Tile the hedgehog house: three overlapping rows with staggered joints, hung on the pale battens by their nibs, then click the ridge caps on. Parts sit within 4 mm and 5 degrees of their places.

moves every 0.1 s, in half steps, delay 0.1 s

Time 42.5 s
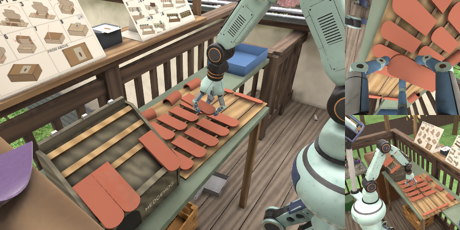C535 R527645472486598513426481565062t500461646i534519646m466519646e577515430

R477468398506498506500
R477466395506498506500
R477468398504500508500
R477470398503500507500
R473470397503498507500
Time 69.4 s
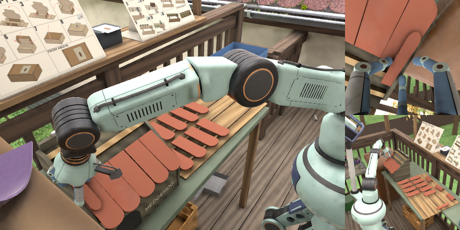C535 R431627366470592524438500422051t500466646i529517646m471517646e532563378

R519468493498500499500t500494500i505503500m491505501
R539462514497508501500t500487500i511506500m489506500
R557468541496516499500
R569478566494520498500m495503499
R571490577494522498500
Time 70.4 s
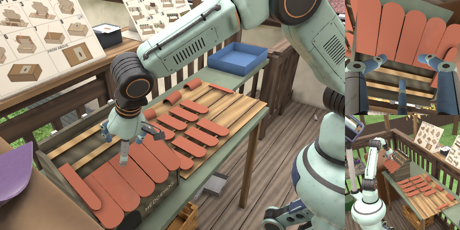C535 R461618393477594523418494444077t500454646i540523646m459523646e553528395

R573496581494524498500
R572496582494524498500
R571496584494524498500
R571498581494524498500
R570502583495524497500
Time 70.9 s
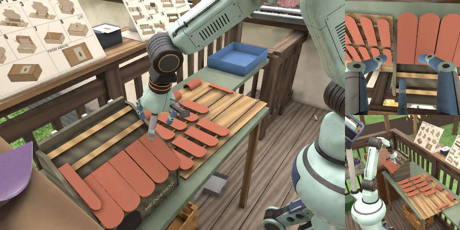C535 R481617415482596522407491464077t500454646i540523646m459523646e567517405

R567508586494526498500
R561514589494526498500
R555522590492528497500
R550530591492528497500
R544538592494528498500
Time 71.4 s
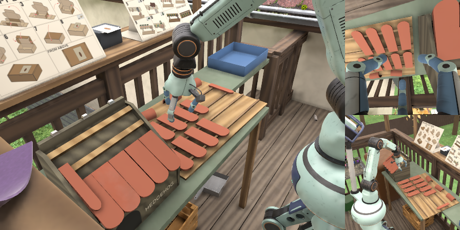C535 R498621439489598519401491489077t500454646i540523646m459523646e577512413

R538544591494528498500
R534550593494530498500
R532552592494528498500
R531552591493528500500
R531552593493528500500
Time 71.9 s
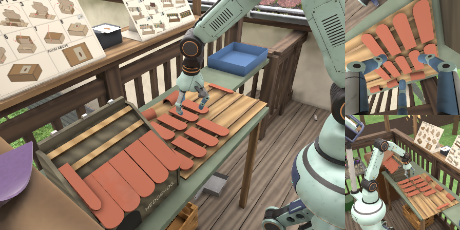C535 R509634464494599514402492516077t500454646i540523646m459523646e573516423

R532552592494528498500
R532552589494528498500
R532552592493528500500
R532552592494528501500
R531552593496528499500
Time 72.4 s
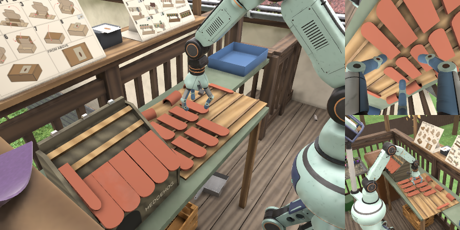C535 R518648489498600507409495542077t500454646i540523646m459523646e567526439

R531552591494528498500
R532552589493528500500
R531548586493526500500
R525540570496522499500
R516528547498516499500
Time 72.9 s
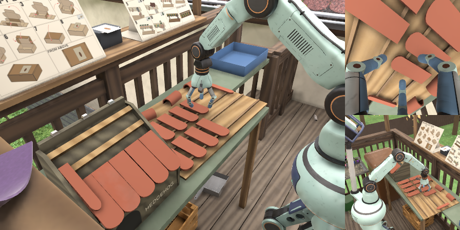C535 R526662513500600500423500564077t500454646i540523646m459523646e565540458

R509512523
hold
hold
R498500499
hold
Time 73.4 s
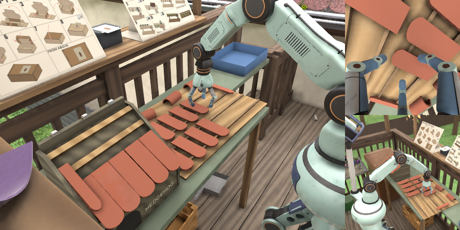C535 R528664517500600500426500568077t500454646i540523646m459523646e565545463

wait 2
R499516502
R497532505
R498540506
R499538504t500506500i495497500m505497500
R499532502t500502500i498499500m502499500
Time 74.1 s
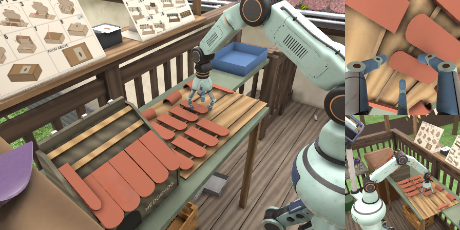C535 R528671518500600500426500568077t500454646i540523646m459523646e564550465

R500522500t500507499i491495499m509495499
R500512500t500505500i496498500m504498500
Ri500500501m504498500
Rt500503500i495497500m505497500
Rt500508498i486492497m513493497
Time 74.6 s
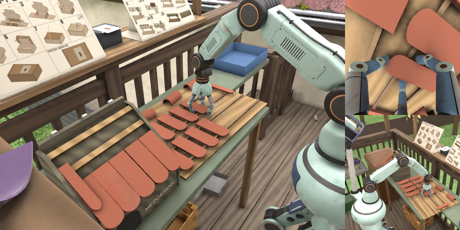C535 R528675518500600500426500568066t500460646i536521646m464521646e563552466

R500498500t500514496i479488493m519489494
R500482500i479489493m520489494
R499460497
R495440482501500503500
R491430460502498504500
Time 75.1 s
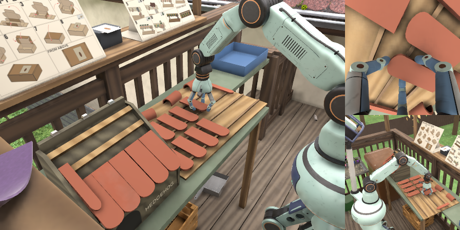C535 R527670518500600500426500568062t500462646i534519646m466519646e564549465

R484434434504498505500m520491494
R480446414506498506500
R478452408506498506500
R477454405506498506500
R478454408504500508500
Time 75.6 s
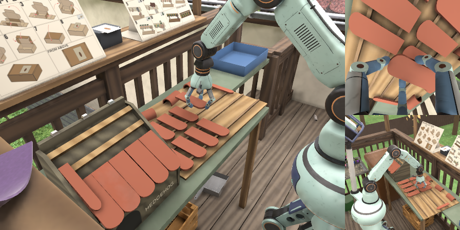C535 R522654497494600505425492566062t500462646i534519646m466519646e567532450

R478454408506500509500
R477454405507498507500i479491494
R477454405506498506500
R478456408504498508500
R478454408504498508500
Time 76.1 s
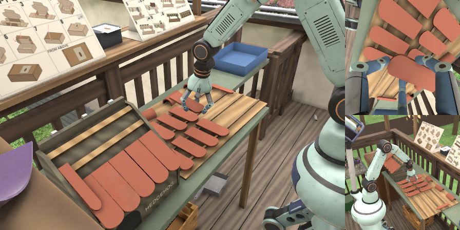C535 R515642472487599511426483565062t500462646i534519646m466519646e572519431

R479454406504498508500
R477456405504498508500
R477454405506498506500
R475456408506498506500
R472458406504498508500
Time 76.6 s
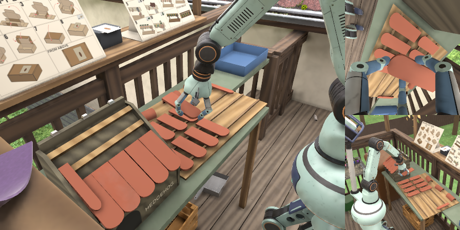C535 R509629446481597517426474562062t500462646i534519646m466519646e582510417

R466464407503498507500
R456470408504498505500i479491493m521492494
R448478409504500505500
R443486413502500504500
R438492417
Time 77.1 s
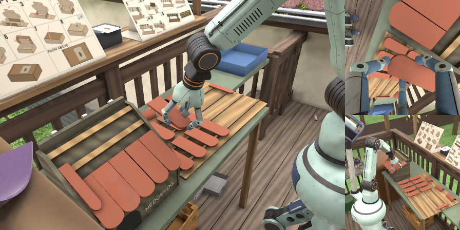C535 R497621421475595521427468560062t500462646i534519646m466520646e583509409

R431496420501498503500
R427500422
R429500423501500503500
R429500423501500503500
R430500422501498503500
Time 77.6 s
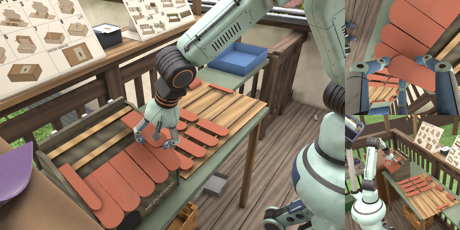C535 R478620400474594522427466559062t500462646i534519646m466520646e569516402

R428502420501498503500i478492493
R427502422
R427502422501500503500
R430504424
R437510429502498504500
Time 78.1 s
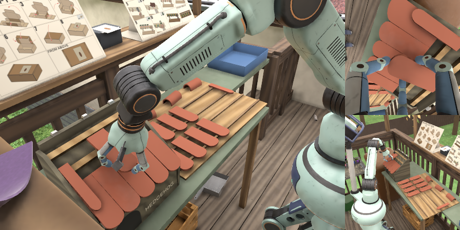C535 R458621378473594523427465559062t500462645i534520646m466520646e553528391

R454520450
R473528472
R491518492
R498506499499500502500
Rm522493493
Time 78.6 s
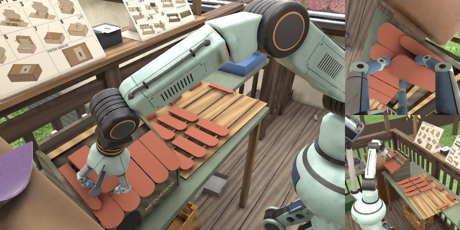C535 R450626369472593523427464558062t500462645i534520646m466520646e544540383

hold
hold
hold
hold
R498508503501500503500
R494518506501498503500
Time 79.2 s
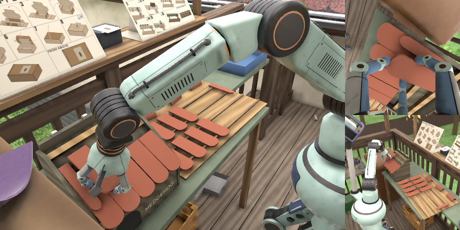C535 R449626369472593523427464558062t500462645i534520646m466520646e544539384

R492522504502498501500
R493518500501498503500t500511498i478492493
R495512497501500503500
R497508493t500508499i483494496m517494496
Rt500503499i494498499m506498499
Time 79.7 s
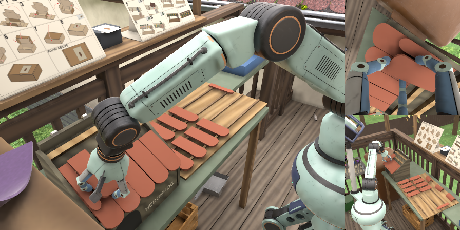C535 R448631369470593523428462557062t500463646i534520646m466520646e543541383

Rt500499499i501500500m500501500
Rt500497500i503501500m498502500
Rt500495500i505502500m497503500
Rt500493501i506502500m496503500
Ri506503500
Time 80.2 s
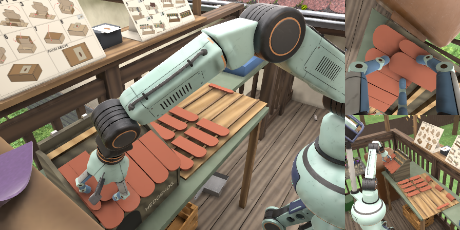C535 R447631369469592523428462557072t500457646i538522646m462523647e543542383

Ri505502500m498501500
hold
hold
hold
R508484496i501501501
R519466493501498498500t500506500i496498501m505497500
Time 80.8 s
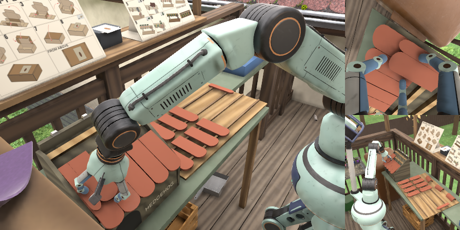C535 R448631369470592523427462557078t500454646i542524646m460524647e543542383

R538462511501494498500t500512500i490494500m510494500
R556466535499488497500i490494500m510494500
R568478560499484494500t500505500i491495500m504497500
R571488577500482493500t500502500m503498500
R571494581502480494500t500502499i497499499m503498499
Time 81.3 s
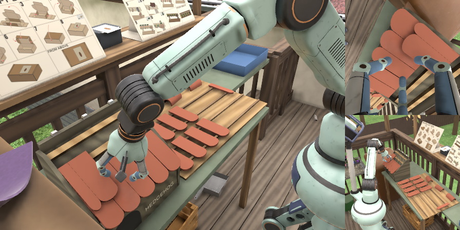C535 R461623377470593520421464550056t500465647i532518647m469518647e553529389

R572496580502480494500t500508498i492496497m510494497
R572496580500482493500t500501500i499500500m501499500
R571494581500482493500
R570494578502480494500
R570494578502480494500
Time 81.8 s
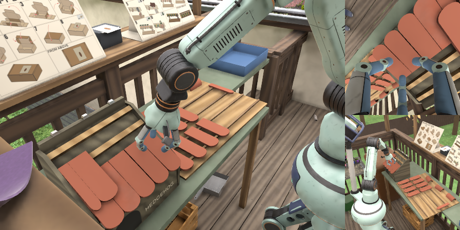C535 R481622399471595515412468534049t500467646i528517646m472516646e569515402

R569496580501480491500i501500500
R568498582501482491500
R566502585502482494500
R563506586502480494500
R556510588502480494500
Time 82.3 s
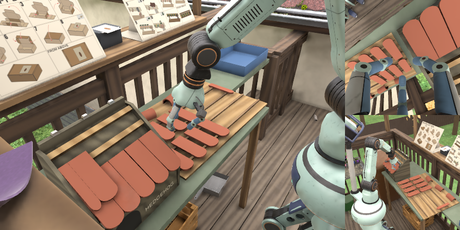C535 R500621422474596510405472516051t500467646i529517647m471517646e584509409

R551514592502480494500
R547520594503480492500
R543524597503480492500
R537528595502480494500
R535530596502480494500
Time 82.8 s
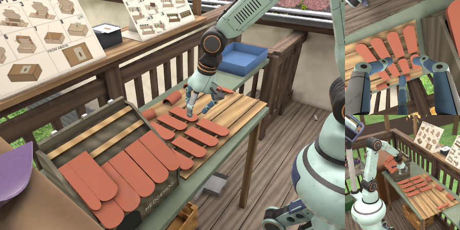C535 R514627449478597506402478496051t500467646i530517647m471517646e587509417

R535532598502480494500
R535532598502480494500
R533532597503482495500
R535532598503482495500
R536530597502480494500
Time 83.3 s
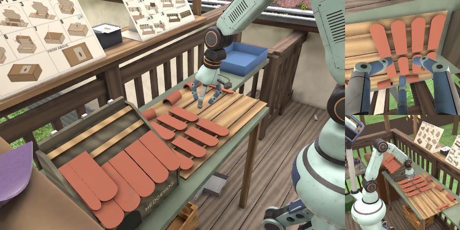C535 R523635473482598503403483481051t500467646i530517647m471517646e582513427

R533530597502480494500
R533532597503482495500
R535532596503482495500
R535530596502482494500
R535530598502482494500
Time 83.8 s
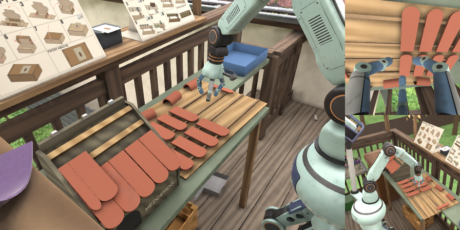C535 R533643500486599501408488463051t500467646i530517647m471517646e578521444

R535532598503482495500
R536532597503480495500
R535530596502480494500
R533530597502482494500
R535530596503482495500
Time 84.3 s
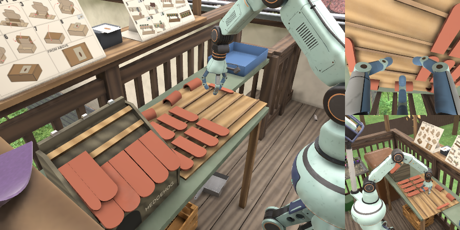C535 R543652526492600499415493447051t500467646i530517647m471517646e577535462

R536532597503482495500
R535532596503482495500
R533532594502482494500
R533530597502482494500
R531528591503482495500
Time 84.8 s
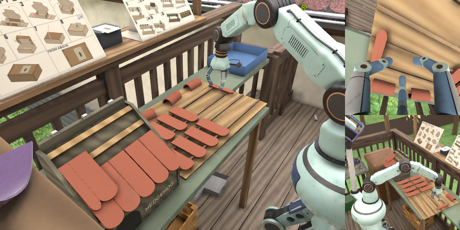C535 R553660552497600499426497433051t500467646i530517647m471517646e580555479

R525522570502486497500
R517516550502490497500
R508508527503496499500
hold
hold
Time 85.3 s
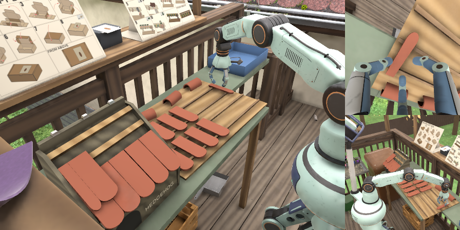C535 R558665567500600499432500426051t500467646i530517647m471517646e583575488

hold
hold
hold
hold
R500516500
R500532500
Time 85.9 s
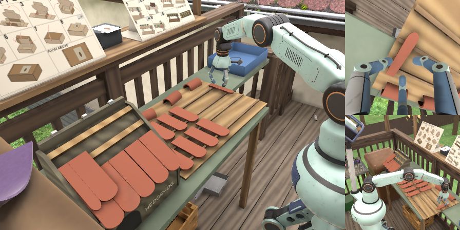C535 R558665567500600500432500427051t500467646i530517647m471517646e583575488

R499538502
R499536502t500505500i495497500m505497500
R500530500t500511500i490494500m510494500
R500524500t500511500i490494500m510494500
Rt500502500i496498499m503498499
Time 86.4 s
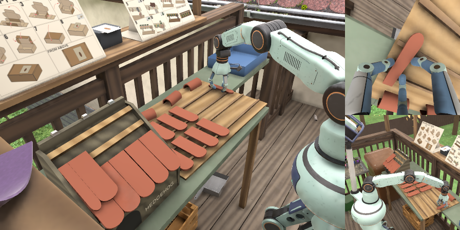C535 R558674567500600500432500427039t500473647i524514647m477514647e583581489

Rt500505497i494495496m505495496
R501506498t500509495i490492494m510492494
hold
Rt500512496i491492496m510491496
R500498500m508491496
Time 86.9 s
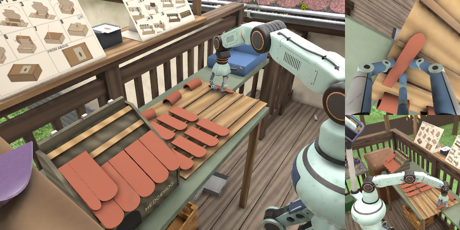C535 R558675567500600500432500426033t500473646i520513645m481513645e583581489

R500480500t500511497i493491497
R498458496m507491497
R490440476502500501500
R479432452502500504500i491493496m509493496
R467442427504498505500
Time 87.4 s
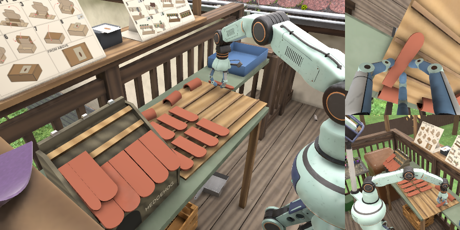C535 R556666563499600501432500426032t500472647i519512645m481512645e582573487

R459456410506498506500
R457464403506500506500
R458464402504500505500
R457466403504500505500
R457466403504500508500
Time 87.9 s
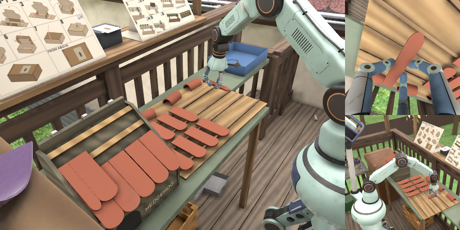C535 R545654539493600506433500426030t500473647i517512645m483512645e578544471

R457466403504498508500
R455466402503498507500
R455466402504500505500
R457466403504500505500i494492496m506492496
R457464403504498508500
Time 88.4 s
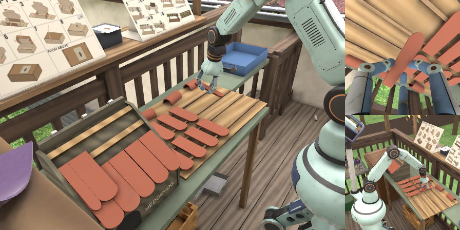C535 R532645512487598512433500426030t500473647i517512645m483512645e576527452

R457466403504498508500
R457466403506500506500
R455466402504500505500
R455466405503498507500
R455466405504498508500
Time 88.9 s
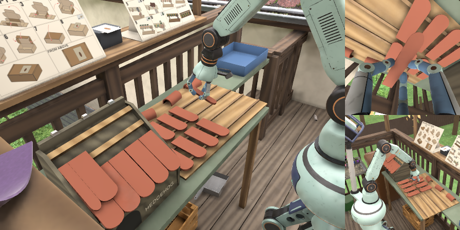C535 R520635486481597517434500425030t500472647i517512645m483512645e578516433

R457464403504500508500m505491496
R455464402506500506500
R455466405506498506500
R457468403503498507500i493494496m507494496
R457468403503500507500
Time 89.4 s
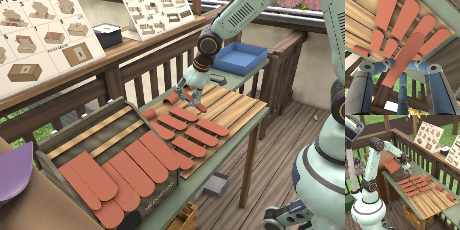C535 R507626460474594522435500424030t500472647i517512645m483512645e583510419

R454468404504500508500
R448470405504500508500
R442476408504500505500
R434484412502500504500
R426492417502498504500
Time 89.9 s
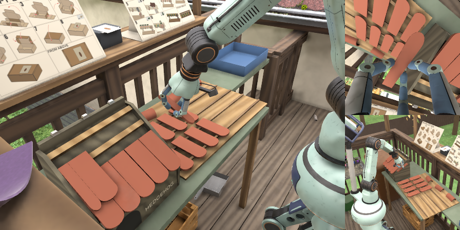C535 R493618434469591527435500424029t500473647i516512644m484512644e583509411

R423502421
R424512430501500503500
R446524452
R471532475
R488522492
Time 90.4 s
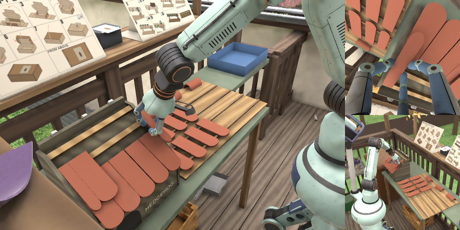C535 R475621417468590528435500424029t500473647i516512644m484512644e569516406

hold
hold
hold
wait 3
R497510501501502498500
R494518501502504497500
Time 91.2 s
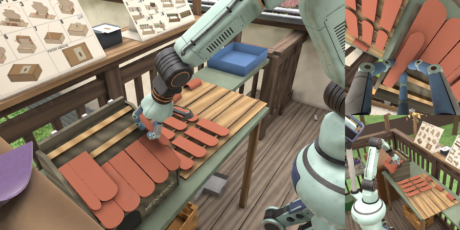C535 R474623416467590528435500424029t500473647i516512644m484512644e567517405

R493522503504504498500m506492497
R495520504504504498500
R502514504
R506506502t500509497i496495498m505494497
R506502502t500503499i499498499m502498499
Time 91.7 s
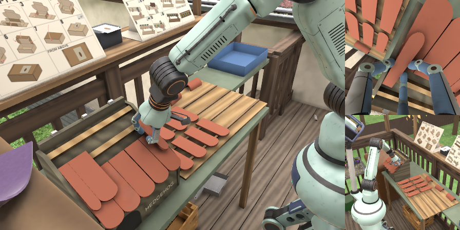C535 R473628417470590531433503426029t500473647i516512644m484512645e562520405

Rt500499500i501501500m499500500
Rt500497500i503502500m497501500
Rt500495500i504502500m495502500
Rt500493500i510504502m489504501
Rt500496500i509503502m487503502
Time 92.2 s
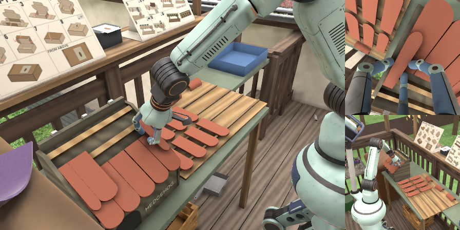C535 R474628417470590531433503426036t500469647i518514644m482515645e563520405

Rt500499500i508502502m491502502
Rm496500501
hold
hold
R509482494i501500500
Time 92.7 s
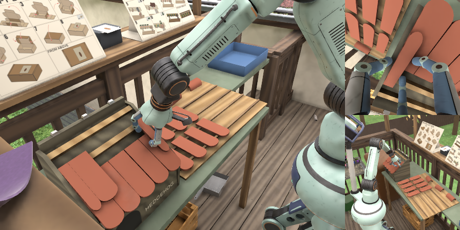C535 R474628417470590531433503426052t500466647i528517647m470517647e563520405

R518466491498502499500t500495500i506503500m496503500
R535460505496512499500t500488500i512506500m490506500
R548464522493524500500
R552474537490532501500i507504500
R553486547488536499500
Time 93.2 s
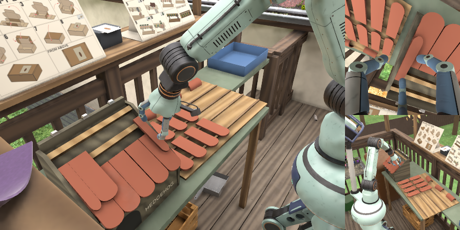C535 R483620419473591531424500435073t500455647i539522647m462522647e571515406

R551496549488536499500
R551504549488536499500
R553512550488536499500
R551520549489536498500
R551528549489536498500
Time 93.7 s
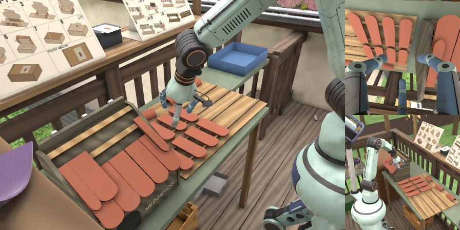C535 R499621434484595527406494468076t500454647i540523647m460523647e579511411

R551536549488536499500
R551542549490536501500
R553548547490536501500
R554552548488536499500
R554554548488536499500
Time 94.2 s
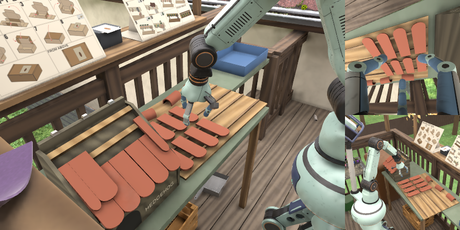C535 R512632446491597521400492499076t500454647i540523647m460523647e579511415

R551556549489536498500
R553556547489536498500
R553554547490536501500
R554554548490536501500
R553554550490536501500
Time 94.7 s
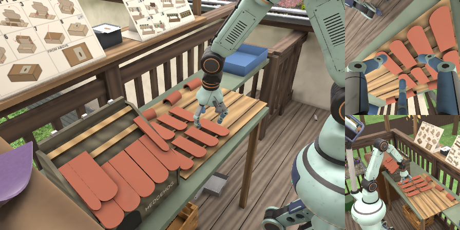C535 R527647459498599512406494533076t500454647i540523647m460523647e575515424

R553556550488536499500
R554556548488534499500
R553554547490534501500
R544542539493528500500
R532530528496520499500
